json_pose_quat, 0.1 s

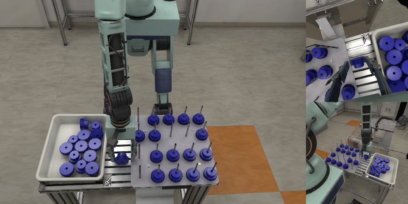R 517 -60 38, 17 0 -98, 1 -100 0, 61. Base. Camera 958 -6 871, -64 6 -76, 5 100 4
{"arm": {"position": [0.517, -0.060, 0.038], "rotation": [0.000, 0.996, 0.005, 0.088], "gripper": 0.061}, "base": [0.000, 0.000, 0.000]}

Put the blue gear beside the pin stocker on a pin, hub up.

{"arm": {"position": [0.509, -0.057, 0.037], "rotation": [-0.003, 0.980, 0.005, 0.198]}}
